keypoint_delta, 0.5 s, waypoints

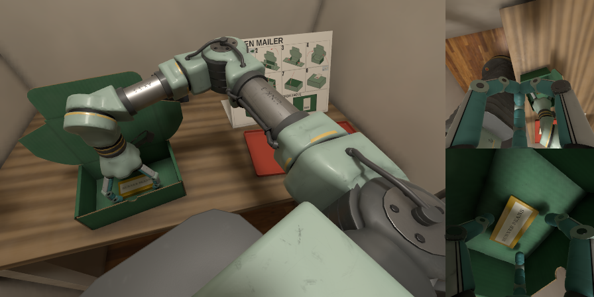R -241 464 276, 0 100 0, 40 0 -92, 93, tips 0 -55 147, 47 27 147, -47 27 147. L -479 187 149, 0 100 0, -55 0 84, 0, tips 0 8 133, 7 -4 133, -6 -4 134. Base. Head -36 49. Camera 1303, 0 75 66, 100 0 0

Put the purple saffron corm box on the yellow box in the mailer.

R510470500497499510505499491t500495500i505503500m496503500 L500500500500500500500500500t500497498i496502497m503502497 B499500500 E501500
